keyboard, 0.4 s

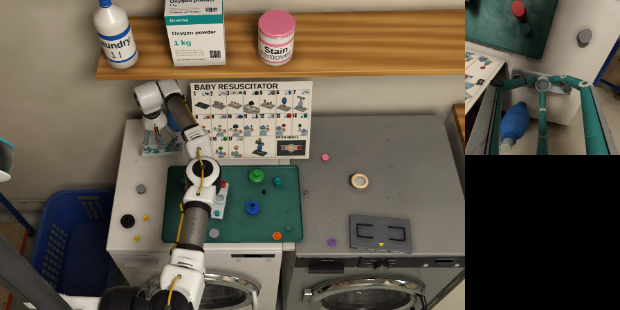R -315 1481 987, 0 100 0, -97 0 24, 29, tips 0 -20 199, 18 11 199, -19 11 199. Base. Camera 1564, -3 84 54, 100 4 0

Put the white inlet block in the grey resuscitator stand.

> r7 x15 thumb 0 4 -2 index -5 -3 -3 middle 5 -3 -3
